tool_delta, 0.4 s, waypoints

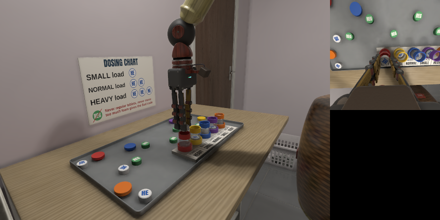R 54 200 572, 1 100 0, 66 -1 75, 30. Camera 316, -1 26 97, 100 5 0

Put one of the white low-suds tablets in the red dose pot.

R499499515500501500513
